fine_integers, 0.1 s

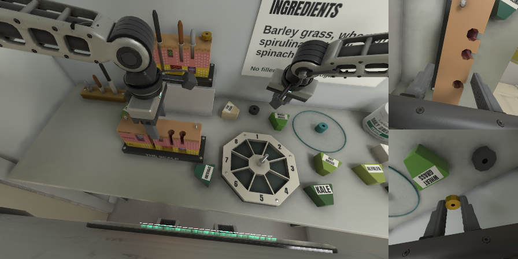R 522 -246 66, 34 -16 -93, 40 91 -1, 23. L 348 120 128, 1 0 -100, -100 4 -1, 62. Base. Head 5 57. Camera 110 6 481, 54 5 -84, 9 -100 0
52231,-24622,6584,5690,27099,-1199,2332,34788,12032,12809,-21723,22646,-74,6204,0,0,0,876,9963

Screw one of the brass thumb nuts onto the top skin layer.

51016,-20964,11196,4291,27605,-921,0,34946,13651,15809,-22689,21676,-71,6204,-1,2,0,872,9959
